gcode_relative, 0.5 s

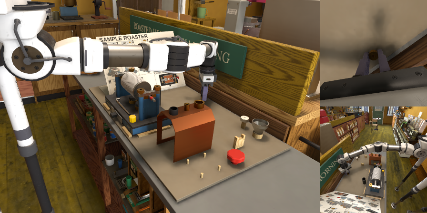R 836 325 34, 0 1 -100, 24 97 1, 22. Base. Camera 395 -601 494, 22 86 -46, 97 -24 2

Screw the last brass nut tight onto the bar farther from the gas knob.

G91 G1 X-41.4 Y0.6 Z86.5 A0.0 B0.1 C0.5 S0.4
